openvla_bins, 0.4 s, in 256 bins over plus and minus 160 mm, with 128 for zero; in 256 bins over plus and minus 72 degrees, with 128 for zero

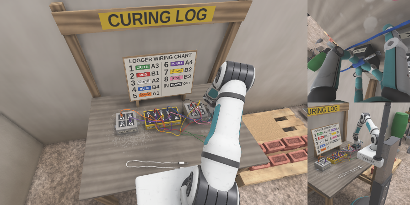R 470 73 1067, 51 44 74, -24 -75 61, 12, tips 0 -14 131, 91 -29 145, 7 11 131, -8 11 132, -88 -29 146. Base. Camera 976, 0 -64 -76

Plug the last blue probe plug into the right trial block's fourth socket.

121 133 156 127 127 127 0 128 128 128 128 128 128 128 128 128 128 128 128 128 128 128 128 128 128
